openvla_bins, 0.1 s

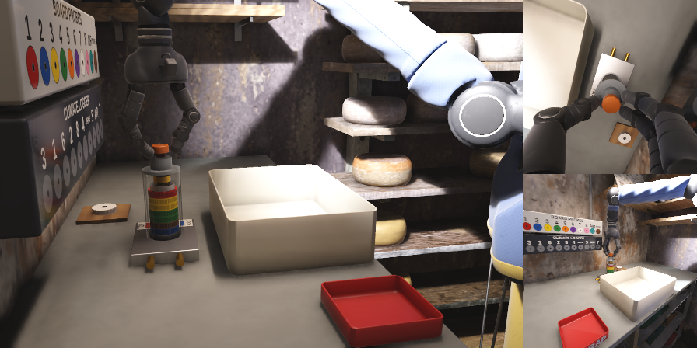R -186 -55 883, 1 97 25, -90 12 -43, 34, tips 0 -29 177, 15 28 178, -15 27 179. Base. Camera 1222, -1 -97 -24

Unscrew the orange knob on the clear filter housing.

128 128 128 128 158 135 57 128 128 128 128 128 128 128 128 128 128 128 128
